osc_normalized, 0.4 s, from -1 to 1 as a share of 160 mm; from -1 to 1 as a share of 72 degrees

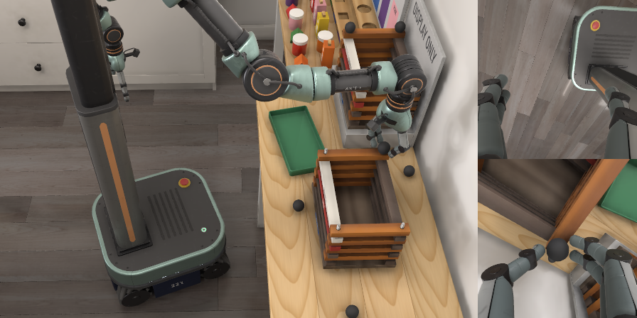R 525 -499 981, -1 0 -100, -27 96 0, 33, tips 0 -25 145, 12 24 147, -12 24 147. L 0 300 677, 0 0 -100, 0 -100 0, 126, tips 0 75 145, 12 -74 147, -12 -74 147. Base. Camera -159 -1225 2044, 24 59 -77, 93 -36 1

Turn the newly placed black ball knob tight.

[0.004, 0.002, 0.002, 0.002, 0.000, 0.581, 0.48, 0.000, 0.000, 0.000, 0.000, 0.000, 0.000, 0.000, 0.000, 0.000, 0.000, 0.000, 0.000, 0.000, 0.000, 0.000, -1.00, 0.000, 0.000, 0.000, 0.000, 0.000, 0.000, 0.000, 0.000, 0.000, 0.000, 0.000, 0.000]
